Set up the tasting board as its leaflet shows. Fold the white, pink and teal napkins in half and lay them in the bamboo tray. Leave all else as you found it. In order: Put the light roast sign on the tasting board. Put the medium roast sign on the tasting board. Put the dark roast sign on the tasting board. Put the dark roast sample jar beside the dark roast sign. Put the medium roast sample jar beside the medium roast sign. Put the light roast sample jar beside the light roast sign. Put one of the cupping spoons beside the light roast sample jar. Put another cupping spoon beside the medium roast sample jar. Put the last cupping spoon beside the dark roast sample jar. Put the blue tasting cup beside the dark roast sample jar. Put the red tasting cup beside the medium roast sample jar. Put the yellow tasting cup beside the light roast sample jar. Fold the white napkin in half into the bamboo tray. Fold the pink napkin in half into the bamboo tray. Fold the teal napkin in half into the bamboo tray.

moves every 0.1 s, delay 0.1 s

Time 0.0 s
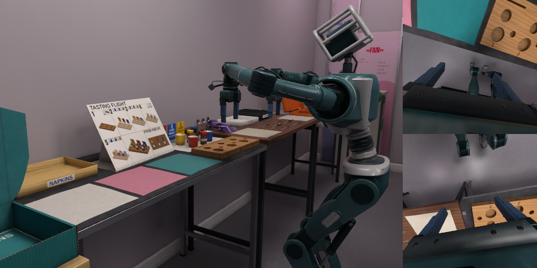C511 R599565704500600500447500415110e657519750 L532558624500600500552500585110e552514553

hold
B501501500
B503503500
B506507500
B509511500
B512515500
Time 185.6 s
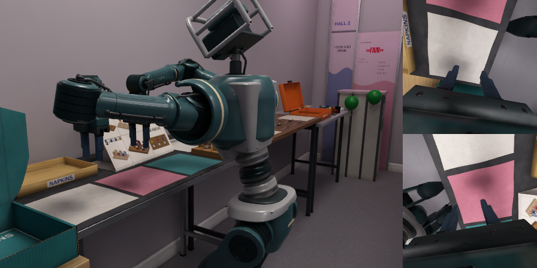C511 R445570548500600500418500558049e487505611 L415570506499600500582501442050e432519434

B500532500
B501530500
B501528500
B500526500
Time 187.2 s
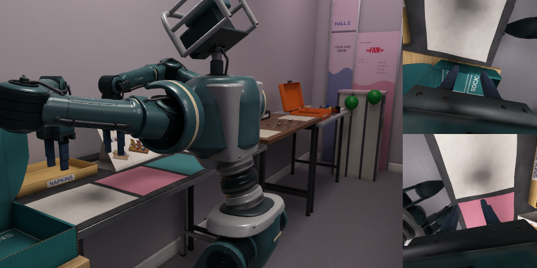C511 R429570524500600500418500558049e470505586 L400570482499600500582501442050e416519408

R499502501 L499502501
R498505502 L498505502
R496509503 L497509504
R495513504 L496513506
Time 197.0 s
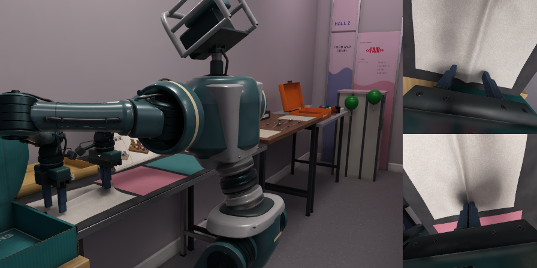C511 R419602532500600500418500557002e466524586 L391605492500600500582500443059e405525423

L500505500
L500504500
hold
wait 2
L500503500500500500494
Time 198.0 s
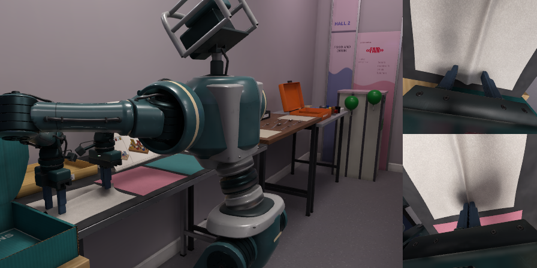C511 R419602532500600500418500557002e466524586 L391606493500600500582500443054e405526424

hold
hold
hold
L500503500500500500495
hold
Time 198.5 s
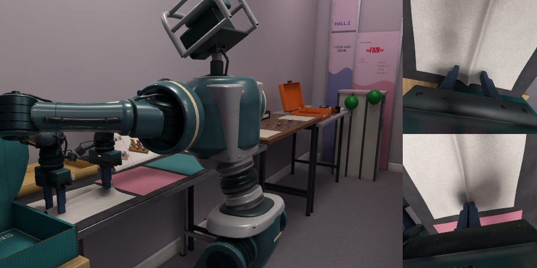C511 R419602532500600500418500557002e466524586 L391606493500600500582500443046e405526424

hold
hold
L500503499501500499495
hold
L500503499500500500500
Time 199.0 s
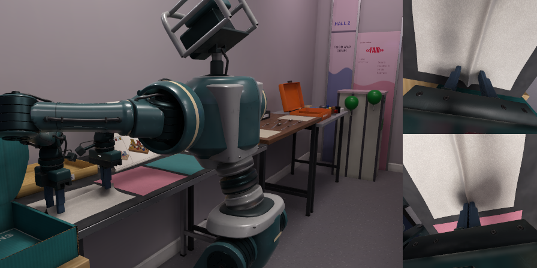C511 R419602532500600500418500557002e466524586 L391606493500600500582500443041e405526424

hold
L500503499500500500494
hold
hold
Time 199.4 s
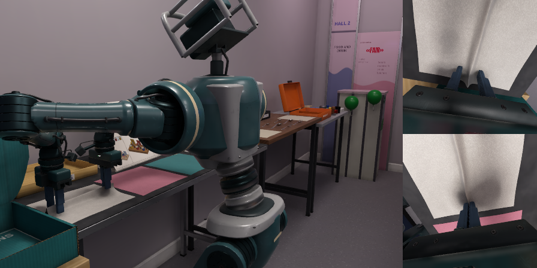C511 R419602532500600500418500557002e466524586 L391606493500600500582500443035e405526423

hold
L500502499500500500496
hold
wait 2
L500502500500500500494
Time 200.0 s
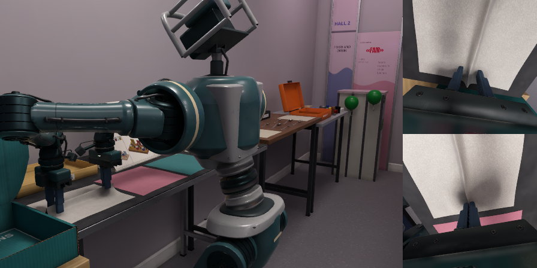C511 R419602532500600500418500557002e466524586 L391606493500600500582500443031e405526423

hold
hold
R500500500
L500502500500500500496
hold
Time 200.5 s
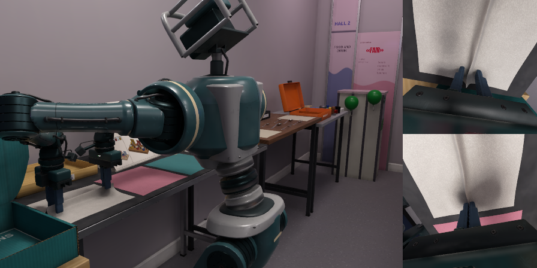C511 R419602532500600500418500557002e466524586 L391606493500600500582500443022e405526423

hold
hold
L500502500500500500494
hold
hold
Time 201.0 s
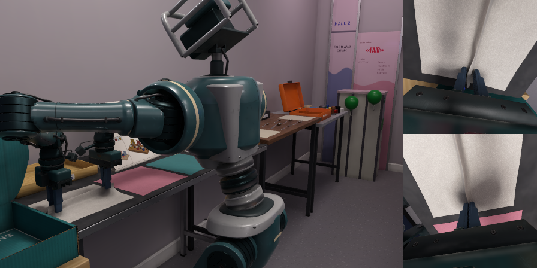C511 R419602532500600500418500557002e466524586 L391606493500600500582500443017e405526424

hold
L500501499500500500496
hold
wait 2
L500501500500500500496
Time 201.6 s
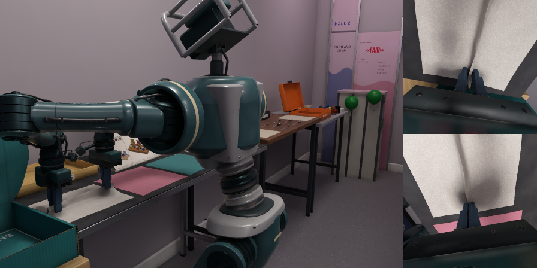C511 R419602532500600500418500557002e466524586 L391606493500600500582500443013e405526423

hold
hold
hold
L500501500500500499497
hold
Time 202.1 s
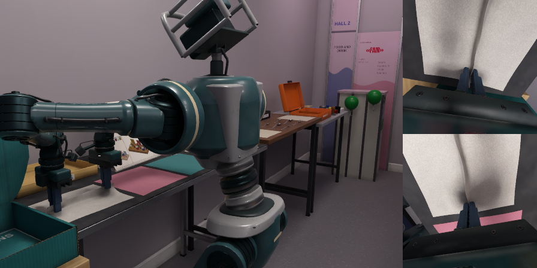C511 R419602532500600500418500557002e466524586 L391606493500600500582500443004e405526423

L500501500500500500505
hold
L500501500500500500495
hold
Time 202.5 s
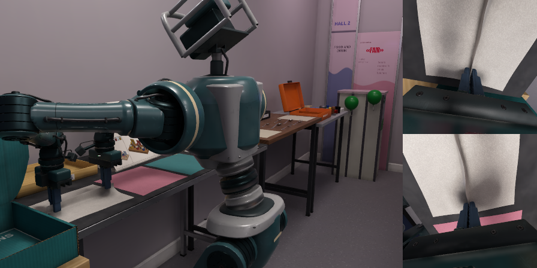C511 R419602532500600500418500557002e466524586 L391606493500600500582500443004e405526424

hold
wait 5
R500498500 L500499500
R500496500 L500497499e501496498
R500493500 L501493499e501494499
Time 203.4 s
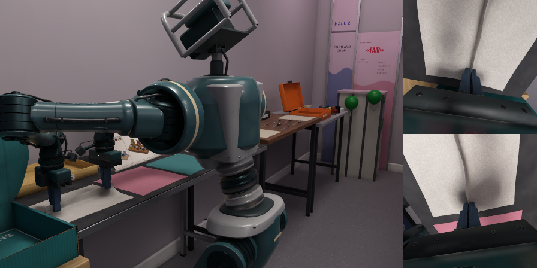C511 R419602532500600500418500557002e466524586 L391606493500600500582500443002e405526424

R501489499 L501489500
R501485499 L501485500
R501483499 L501482500
R501481499 L501480499
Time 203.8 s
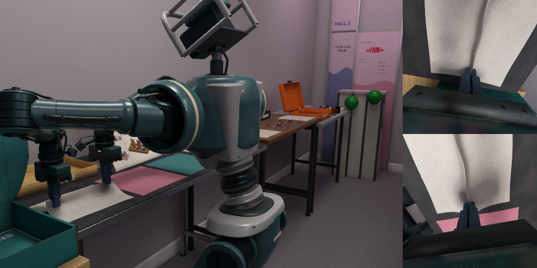C511 R420597532500600500418500557002e466521587 L391601492500600500582500443002e406523422

R501481500 L501480499
R501481500 L501480499
R501480499 L501480500
R501480499 L501480500
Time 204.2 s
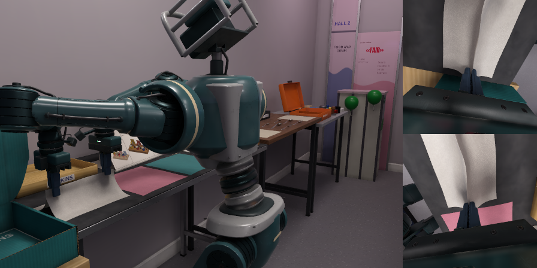C511 R420588532500600500418500557002e468517587 L392593492500600500582500443002e407521420

R501480499 L502480499
R501481499 L501479499
R501480499 L501480499
R501480499 L501480500
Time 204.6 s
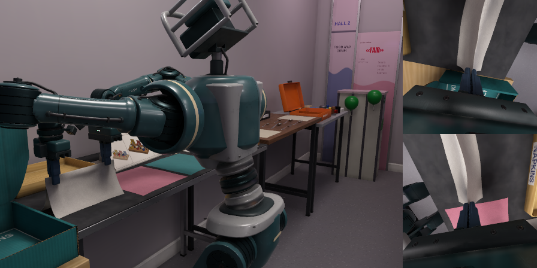C511 R421580531500600500418500557002e469513588 L392583492500600500582500443002e408519419

R501481499e503487498 L501480500
R501481500 L501481499
R501482499 L501482499e503491499
R501485499 L501484499
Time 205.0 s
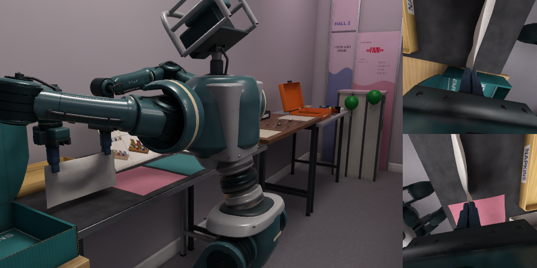C511 R421571531500600500418500557002e470507587 L393575492500600500582500443002e409517418

R501488500 L501487500
R500491500 L500491500
R500495500 L500495500
hold
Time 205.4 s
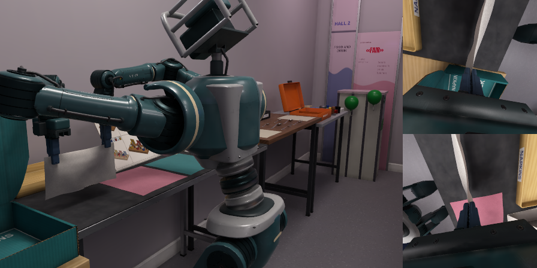C511 R421565531500600500418500557002e471505587 L393569491500600500582500443002e410514418

hold
hold
hold
hold
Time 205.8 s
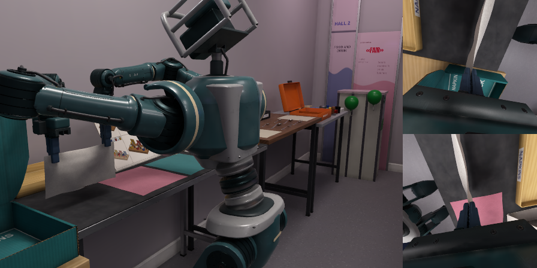C511 R421565531500600500418500557002e471505587 L393568491500600500582500443002e410514418

B500499501
B502494506
B505486515
B507478523
B508473528
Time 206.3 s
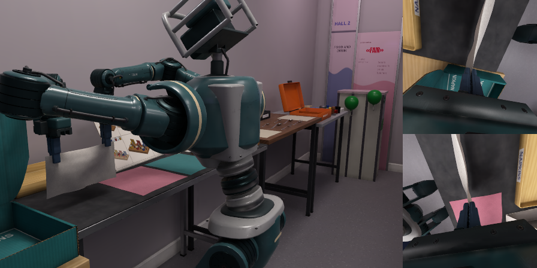C511 R421565532500600500416500554002e470505589 L395569492500600500584500445002e412514419

B509472529
B508475526
B506481520
B504489512
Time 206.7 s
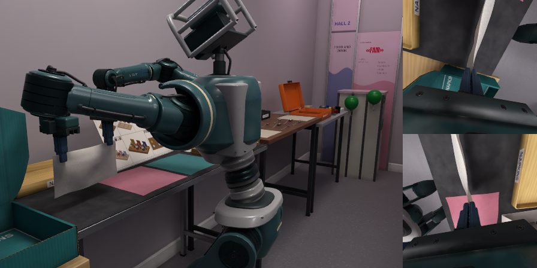C511 R422565536500600500412500547002e465505596 L398568494500600500588500452002e422514422

hold
B500500501
B500500501
B500498503
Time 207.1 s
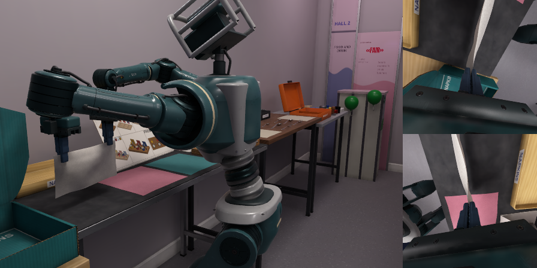C511 R422565536500600500411500546002e464505598 L399569493500600500589500454002e425514423

B501496504
B502495504
B502495505
B502494506
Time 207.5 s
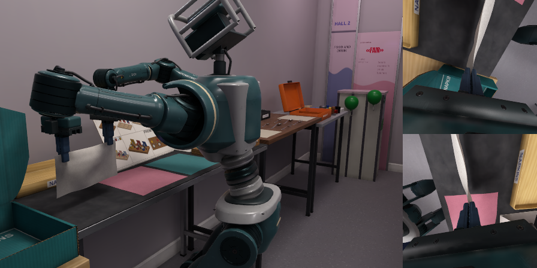C511 R422565537500600500411500545002e463505599 L399568494500600500589500455002e426514424

B502493507
B502492508
B502492508
B502492509
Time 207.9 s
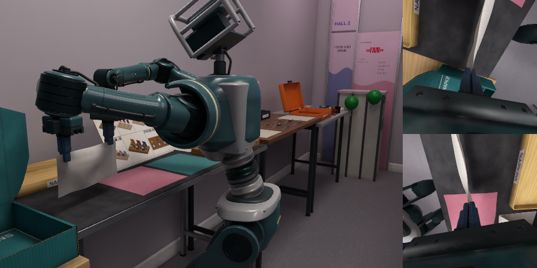C511 R422565538500600500410500543002e462505601 L400568494500600500590500457002e428514425

B503492509
B503491510
B503490510
B503490511
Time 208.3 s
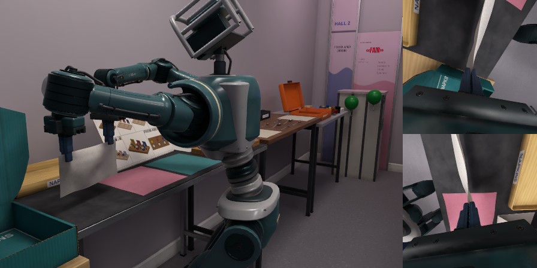C511 R422565539500600500409500540002e460505603 L402569495500600500591500459002e431514426

B503490511
B503490510
B503490510
B503490511
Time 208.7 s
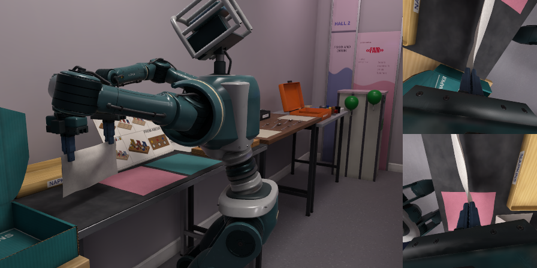C511 R422565540500600500407500537002e458505606 L403568496500600500593500462002e435514428

B503490511
B503490511
B503490510
B503491509
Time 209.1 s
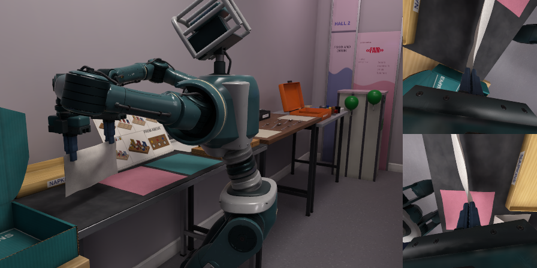C511 R422565541500600500406500534002e456505608 L404568496500600500594500465002e439514430

B503491509
B503492509
B502492508
B502493508
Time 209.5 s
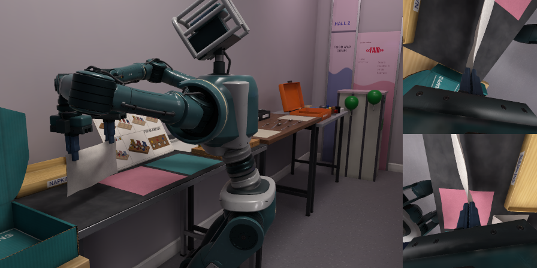C511 R421565543500600500405500532002e453505610 L405568497500600500595500468002e441514431

B502493507
B502494506
B502495505
B501496505
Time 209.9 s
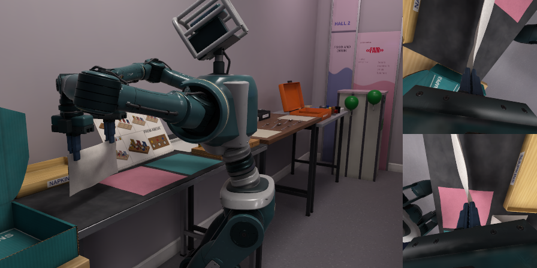C511 R421565544500600500405500530002e452505612 L406568498500600500595500470002e444514433

B501497504
B501498502
B500498501
hold
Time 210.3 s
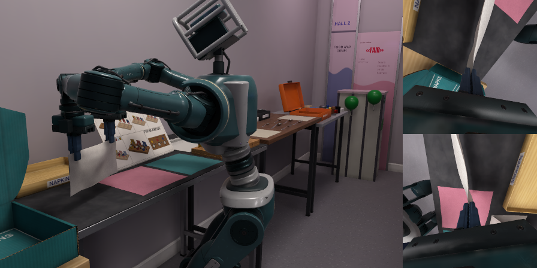C511 R421565544500600500404500529002e451505613 L407568498500600500596500471002e445514433

hold
hold
hold
hold
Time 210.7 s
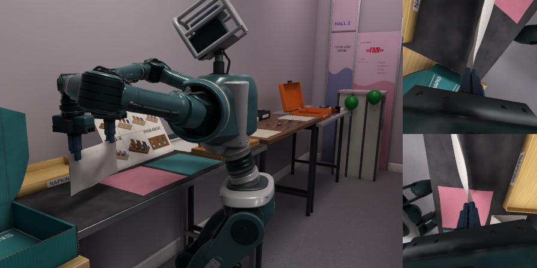C511 R421565544500600500404500529002e451505613 L407569498500600500596500471002e445514434

hold
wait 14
R500500502500501500500 L499500502500501500500
R500500504500503501500 L498500505500502501500
R500500508501503502500 L497500509501503502500
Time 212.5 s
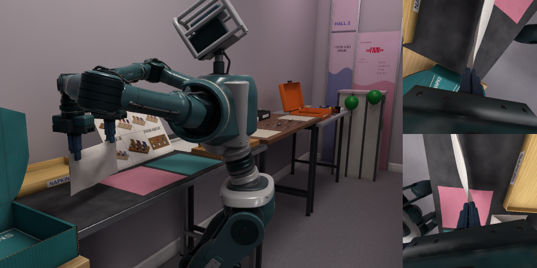C511 R421565545500600500405500530002e451505613 L407568499500600500595500470002e445514434

R500500511501503503500 L496500512501503503500
R499500515501504504500 L494500517501504504500
R499500519502505505500 L492500522502505505500
R499500521502505505500 L491500525502505506500
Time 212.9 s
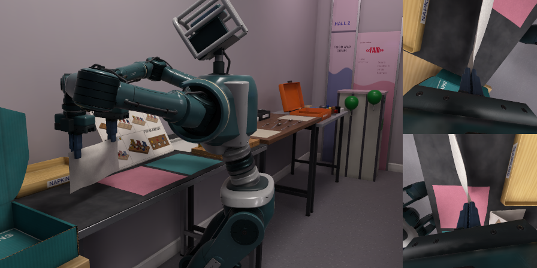C511 R421565550495600502407495536002e453503617 L404569505495600502593505464002e442513437

R499499523503505506500 L490500526503505506500
R498499523503506506500 L489499527503506506500
R497500522503506505500 L489499526503506506500
R495500521503505505500 L487500524503505506500
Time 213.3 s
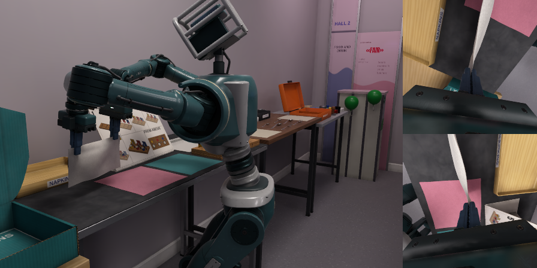C511 R421565560487599506411485543002e456500625 L400568517487599506589515457002e437511443

R492500520503504506500 L485500522503504506500
R488500517503503506500 L483500520503503505500e492496513
R485500515503503505500 L481500519503503505500
R481500515503502505500 L479500516503502505500
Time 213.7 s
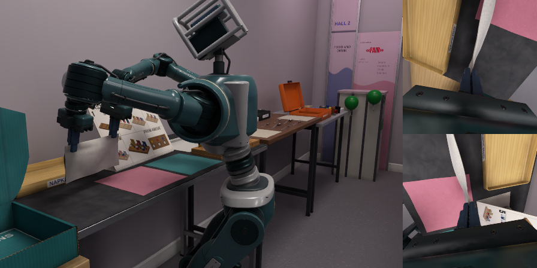C511 R417565568479597512415476547002e458499629 L393568526480597511585523453002e433510450

R479500514503501505500 L478500514503501505500
R478500513502501505500 L477500514503501506500
R479500512502501505500 L477499514503502506500
R479500513503502505500 L477500514503501505500
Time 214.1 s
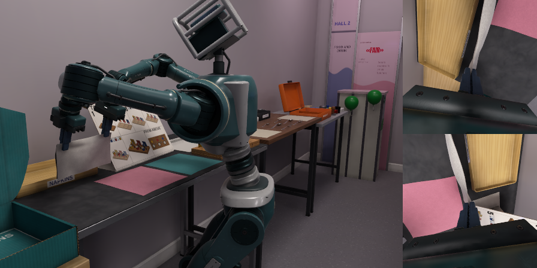C511 R408565575473595516418468548002e459499630 L384568533473595516582532452002e429511455

R479500513503501505500 L477500514503501505500
R478500512503501505500 L477500514503501505500
R478500512503501505500e499499497 L477500514503501505500
R479500512503501505500 L477500514503501505500
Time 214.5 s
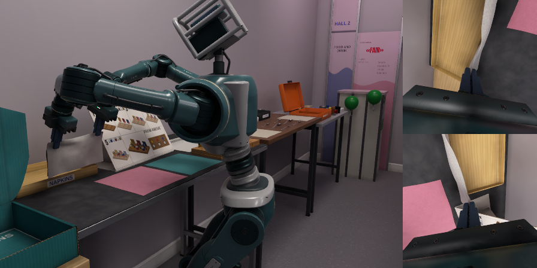C511 R398565580466592521422461548002e458500630 L373568539466592521578539452002e426512460

R479499513503501505500 L477500514503501505500
R479500513503501505500 L477499514503501505500
R479500513503501505500 L477499514503501505500e495502513
R479500512502501505500 L477500513503501505500e495502514
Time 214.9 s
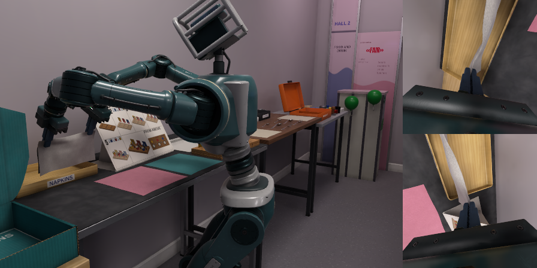C511 R389565586460588526425453547002e457501629 L363568546461588525575547453002e423514467

R478500511502501505500 L477500512503501505500e495505513
R477501510503501504500 L476501511503501504500e495506514
R476501508502501503500 L475501510502501504500
R476502506501500503500 L474501508502501503500
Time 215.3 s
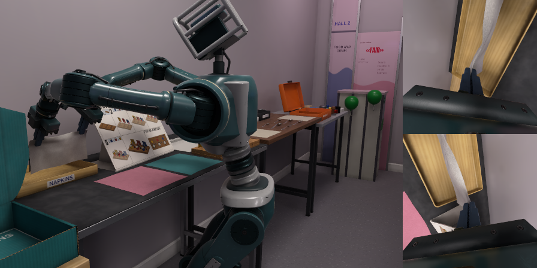C511 R380565591456585530429447546002e456503627 L353569551456585529571553454002e421516473

R475502505501500503500 L474501506502500502500
R475502504 L473502504
R474502503501500501500 L472502505501500502500
R475504502501500502500 L473502505
